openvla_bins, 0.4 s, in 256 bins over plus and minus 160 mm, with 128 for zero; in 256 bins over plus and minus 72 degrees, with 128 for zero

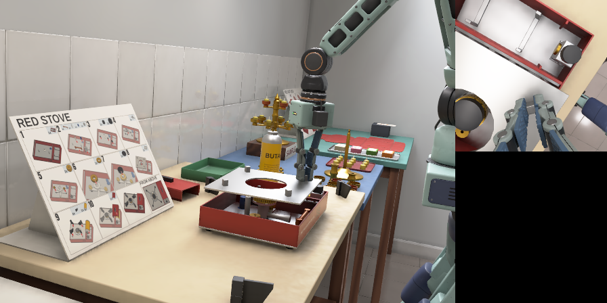R 197 55 1253, -7 98 20, 92 -1 39, 11. Base. Camera 1236, 8 -98 -19

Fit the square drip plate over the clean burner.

127 141 131 125 127 132 0 128 128 128
